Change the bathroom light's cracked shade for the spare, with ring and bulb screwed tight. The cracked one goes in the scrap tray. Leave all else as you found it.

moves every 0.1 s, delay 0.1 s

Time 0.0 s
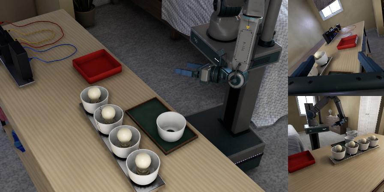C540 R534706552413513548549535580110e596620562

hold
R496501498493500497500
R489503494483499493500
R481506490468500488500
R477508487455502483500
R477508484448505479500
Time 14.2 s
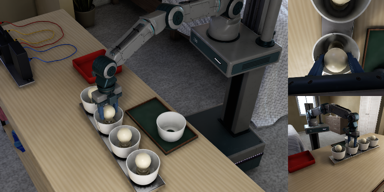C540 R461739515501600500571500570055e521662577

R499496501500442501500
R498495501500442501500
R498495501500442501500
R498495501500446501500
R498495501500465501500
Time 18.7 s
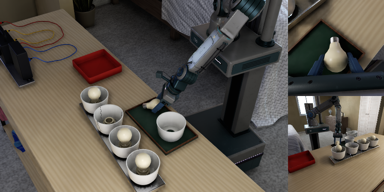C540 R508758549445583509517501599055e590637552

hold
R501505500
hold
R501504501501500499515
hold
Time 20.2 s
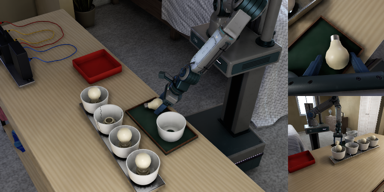C540 R511757548445583509517501599070e592635553

R509465489479522492500
R500469487471535488490
R491474484467543484500
R486478483467545482500
R481481483470547481500
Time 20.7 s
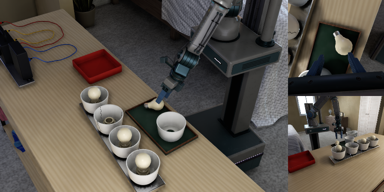C540 R514742543460592496559529575060e578613569

R477482483473548480500
R474484482477550481500
R471485482480551482500
R470488482483553484500
R466490483485554486500
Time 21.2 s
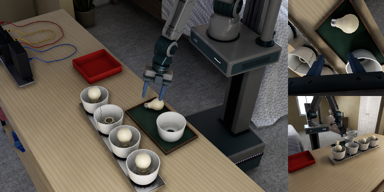C540 R502733534478595479597519489060e555608585

R465491483487555487500e503515479
R465493484488555487500e505519475
R465494484490555487500e503524473
R465496486492555486500
R466498486494555485500
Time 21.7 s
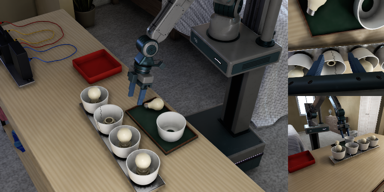C540 R485729525479595478545489411060e554616576

R468501487497556483500
R469503488499556483500
R470506490502555485500
R473509491503551487500
R476512491504547489500
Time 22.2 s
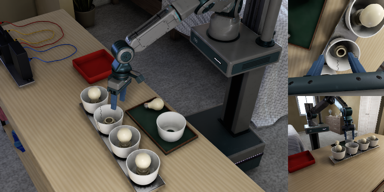C540 R469729519490599491448487415060e547639564

R482514493504536493500
R489516496503521496500
R495511497501509498500
R498505499
hold
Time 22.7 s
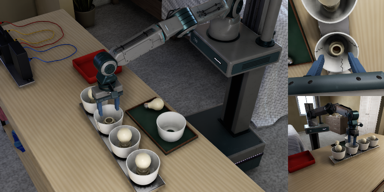C540 R461736516500600500412500453060e532663566

hold
hold
hold
R500507500500516500500
R499514499500532500500
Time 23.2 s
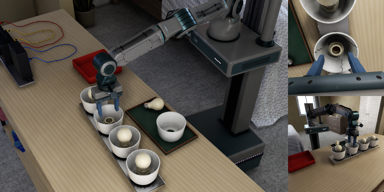C540 R461736516500600500411500454060e532663566

R499524499500545500500
R499528500500551500500
R500528500499554500500
R500524500499554500500
R500517500499549499500
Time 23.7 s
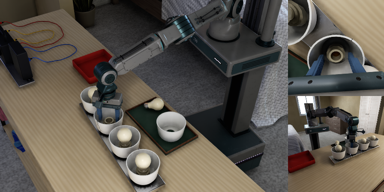C540 R461748516500600500404500527060e531671565

R500512500500541499500
R499506500500524500500
R500502501500509500485
hold
hold
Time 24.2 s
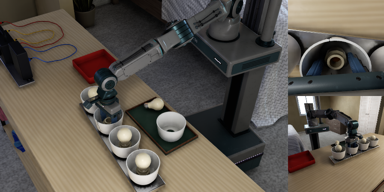C540 R461753516500600500434500575050e531675566

hold
R500499501500500500500
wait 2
R500499501500484500500
R500499501500467501500
R500499501500452501500e501499498
R500499501501445501500
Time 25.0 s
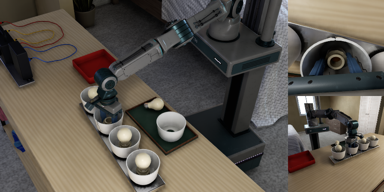C540 R461753516500600499420500560050e531674566

R500499501501441501500
R500499501501441501500
R499499501501441501500
R499498501501441501500
R499498501500441501500
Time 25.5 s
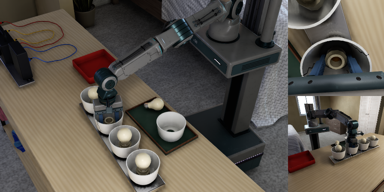C540 R461753516500600500407500464050e530674567

R499498501500441501500
R499498500500441501500
R499498500500442501500e502497498
R499498500500442501500
R499498500500441501500
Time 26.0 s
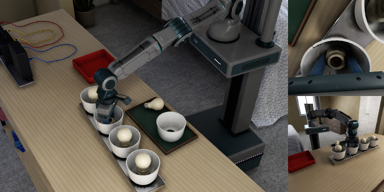C540 R461753516501600500483500401050e529674567

R499498500500441501500
R499498500500441501500
R499498500500441501500
R499498500500441501500
R499498500500441501500
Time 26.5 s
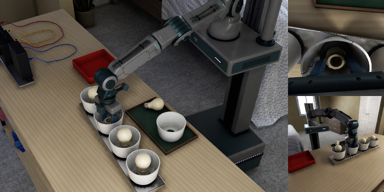C540 R461753516500600500576500435050e528672568

R499498500500441501500
R499498500500442501500
R499498500500442501500
R499498500500441501500
R499498500500441501500
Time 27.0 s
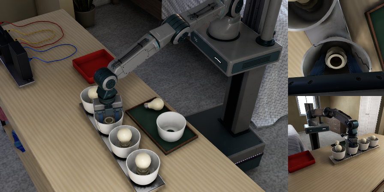C540 R461753516501600500595500532050e527671570

R499498500500441501500
R499498500500441502500
R499498500500441502500
R499498500500441501500
R499498500500442500500
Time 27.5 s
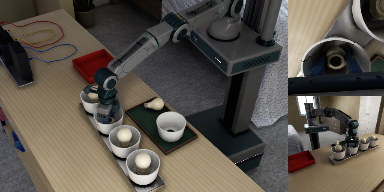C540 R461753516500600500521500598050e525670571

R499498500500445500500
R499498500500464501500e501497500
hold
hold
R499498500500500500500
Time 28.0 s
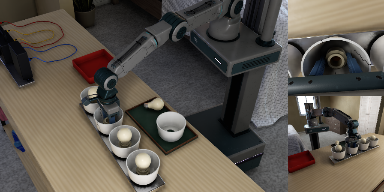C540 R461753516500600500450500587050e525670572

hold
hold
R499498501499501500510
hold
hold
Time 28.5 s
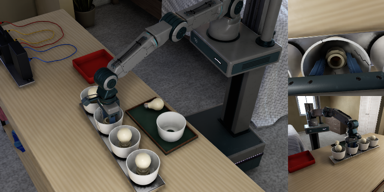C540 R461753516500600500450500586050e525670572

R501501500
R501501499501503500500
R501501500500516500500
R500500500500532500500
R500500501500546500500
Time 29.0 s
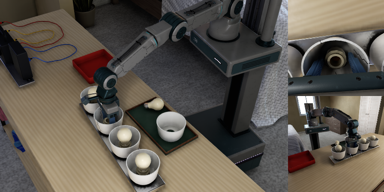C540 R460752516500600500458500591060e525670572

R501500500500554499500
R500500500499558499500
R500500500499559500500
R500500500500559500500
R501500500500559499500
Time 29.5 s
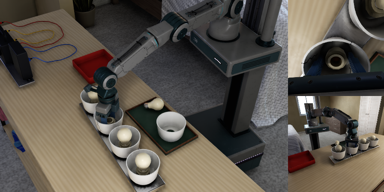C540 R460752516500600499547501588060e526670571

R500500500499559499500
R500500500499559500500e504501494
R500499500500558500500
R501500500500558499500
R500500501499559499500
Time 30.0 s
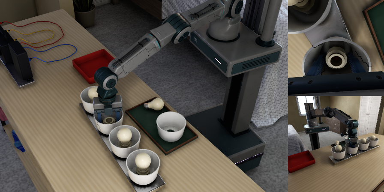C540 R461752516499600500600501505060e528671569

R500500501499559499500
R500499500500559500500
R500500500500559499500
R500500500500559499500
R500500500499558500500
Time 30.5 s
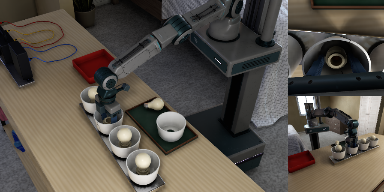C540 R461752516500600500555500417060e528672568

R500500500499558500500
R500500500500559500500
R500501501500559499500e503507497
R500501500499559499500
R501499500499559500500
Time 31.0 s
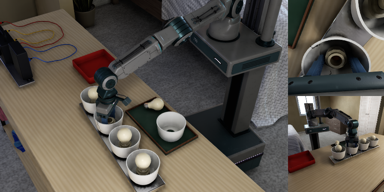C540 R460753516500600500457500410060e529673567

R500499500499559500500
R499499500500559499500
R500500500500559499500
R500501501500558500500
R501500500499558500500
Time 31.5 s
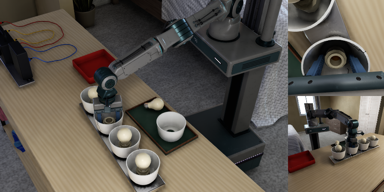C540 R460752516500600500400500491060e530674566

R500500500499559500500
R499500500499555499500
R500500500500536499500
R500499500500515500500
hold
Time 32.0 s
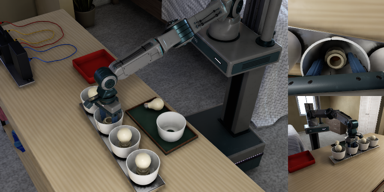C540 R460752516500600500432500574060e531674566

hold
hold
R500500500500500500485
R500500500
hold
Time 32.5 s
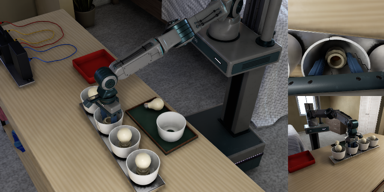C540 R461752516500600500434500575051e531674565

hold
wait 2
R500500501500484500500
R500500500500466500500
R500500500501452500500e500503501
R500500501501446501500
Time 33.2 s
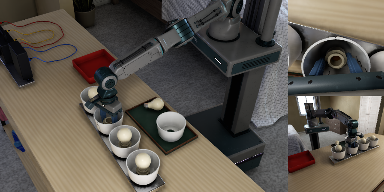C540 R461752516500600499419500559051e531674566

R500500501501442501500
R500500501500441501500
R499500501500441501500
R499500501500442501500
R499500500500442501500
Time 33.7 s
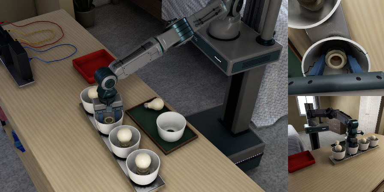C540 R461752516500600500407500464051e530673566

R499500500500441501500
R499500500500441502500
R499500500500441502500
R499500500500441501500
R500500500500441500500
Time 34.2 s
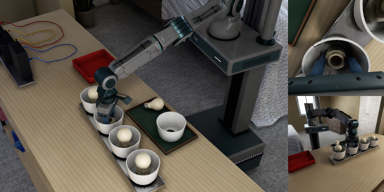C540 R461752516500600500482500402051e529672567

R500500500500441501500
R499500500500442501500
R499500500501442501500e499503501
R499500500501441501500
R499500500501441501500
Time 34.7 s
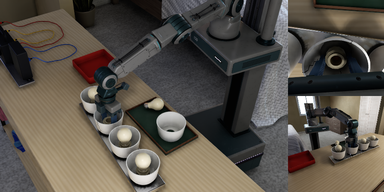C540 R461752516500600499575500434051e528671568

R499500500501441501500
R499500500500441501500
R499500500500441501500
R499499500500442502500
R499499500500442502500
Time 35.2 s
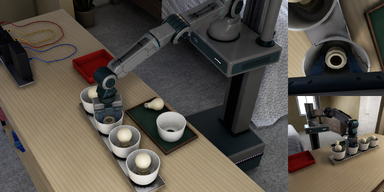C540 R461752516501600500595499532051e527671570

R499499500500441501500
R499499500500441501500
R499499500500441501500
R499499500500441501500
R499499500500441501500e500497501
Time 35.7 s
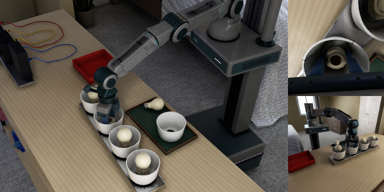C540 R461752516500600500522500598051e525670571

R499499500500445501500
R499499500500465501500
R499500500500486500500
hold
hold
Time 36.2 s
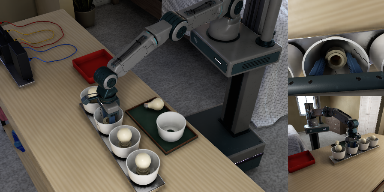C540 R461752516500600500451500587051e525670572

R499500500500500501510
R499500500500500501509
hold
hold
R501499500500503500500
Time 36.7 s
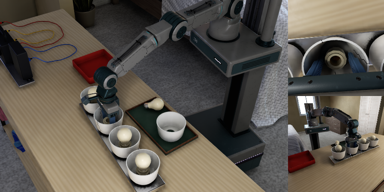C540 R460752516499600500451500587060e525670572

R500499501500513500500
R500500500499526500500
R500500500499538499500
R501500500499545499500
R500500501500547499500
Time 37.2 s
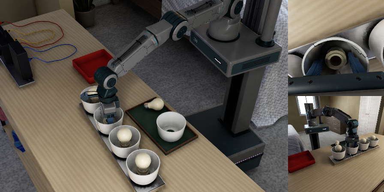C540 R460752516500600499481501598060e525669571

R500500500500545500500
R500500500500529500500
R501500499500512500500
hold
hold
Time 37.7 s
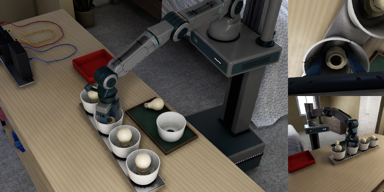C540 R460752516500600500539501592060e526669571

hold
R500500501500499500485
hold
R500499500500500500500
hold
hold
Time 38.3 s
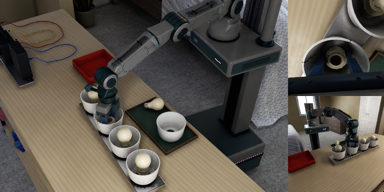C540 R461752516500600500539500592051e526669571

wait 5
R499498500
R499497501500498500500
R499496501500489500500
R499496500500478500500
R500495500500469500500
R500494500500463501500
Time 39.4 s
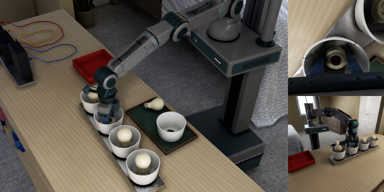C540 R461752516500600500520500598051e526669571

R500494500500460501500
R499494500500462501500
R500499501500476500500
R500502501500490500500
hold
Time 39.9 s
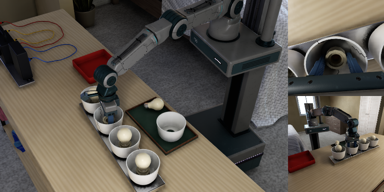C540 R460750516500600499465500594051e525668572

hold
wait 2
R500501500
R500502500
hold
hold
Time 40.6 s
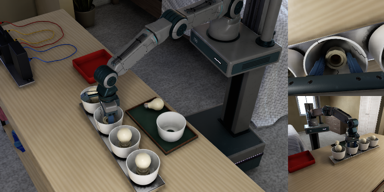C540 R460750516499600499464500593051e525668572

hold
R500492501e503496497
R500482501e504489497
R500467501e504477501
R502457501499500501500e507463502
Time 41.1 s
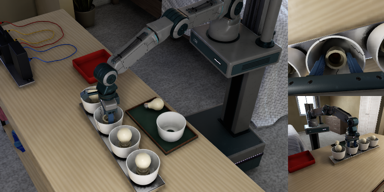C540 R460746516499600499464500593051e526666571

R507459502496500504500e515444503
R513467503493500507500
R518472505492500509500
R527481511491500509500e525434519
R538490515491500509500e522437528
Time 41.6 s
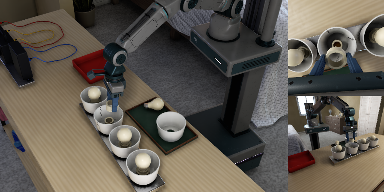C540 R466728517489599490464506593051e534639574

R548503519493500506500e518450528
R555518521497500501500e516468517
R554534522503500495500
R548544521509500490500
R538548517512500488500
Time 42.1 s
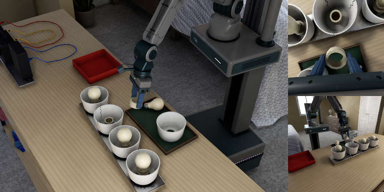C540 R490736527486598484464510593051e543617583

R527548513512500489500
R516542508509500492500
R507536505505501496500
R502527502502500498500
R500519500e498514492
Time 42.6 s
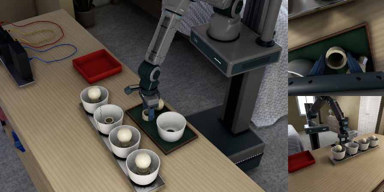C540 R501757532500600500465500594051e539629575

R500511500500500500500e500508494
hold
hold
hold
R500504500500500500511
hold
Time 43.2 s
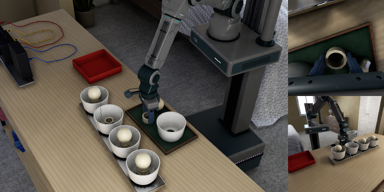C540 R501760532500600500465500594051e538633573

R500504500
hold
hold
hold
hold
hold
